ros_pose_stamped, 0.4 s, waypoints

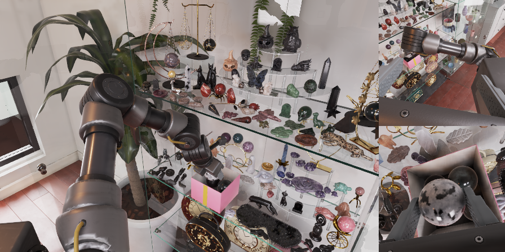R 586 -541 994, 45 -36 -82, -74 -67 -12, 63. L 315 47 1518, -4 -90 -43, -97 14 -22, 110. Camera -170 -380 1620, 86 -9 -50, -10 -99 -1
right_pose: {position: {x: 0.5856, y: -0.5407, z: 0.9937}, orientation: {x: 0.864, y: -0.403, z: 0.295, w: 0.070}}
right_gripper: {position: 0.0631}
left_pose: {position: {x: 0.3152, y: 0.0472, z: 1.5176}, orientation: {x: 0.508, y: -0.678, z: 0.413, w: 0.335}}
left_gripper: {position: 0.1100}

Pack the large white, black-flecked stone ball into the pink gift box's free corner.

right_pose: {position: {x: 0.5870, y: -0.5377, z: 0.9489}, orientation: {x: 0.873, y: -0.417, z: 0.247, w: 0.051}}
right_gripper: {position: 0.0533}
left_pose: {position: {x: 0.3148, y: 0.0473, z: 1.5177}, orientation: {x: 0.507, y: -0.678, z: 0.413, w: 0.335}}
